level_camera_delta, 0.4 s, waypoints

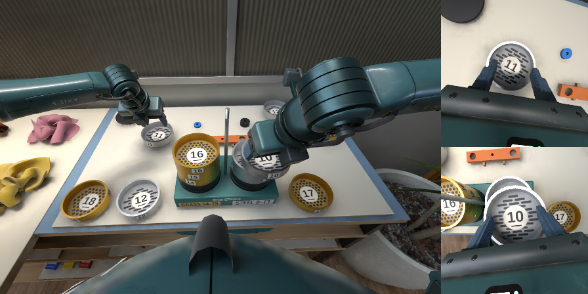R 98 294 261, -9 90 43, 97 -1 22, 76. L -217 394 477, 0 90 44, 100 -1 2, 60. Base. Head -2 47. Camera 480, 0 73 68, 100 0 0

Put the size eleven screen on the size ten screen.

R493501497500499500505 L498504504500499500500 B500500500 E500500
